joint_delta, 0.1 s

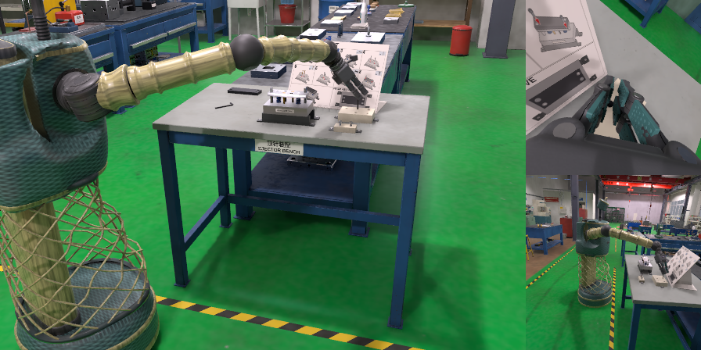R joints 108 38 54 56 81 54 60, 1077 -548 106, 52 -37 -77, -57 -82 1, 10. Torso joints 551. Base. Camera -621 -1765 706, 62 66 -42, 72 -69 -3

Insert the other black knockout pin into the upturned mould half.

R504499501498503504495490 B500500500
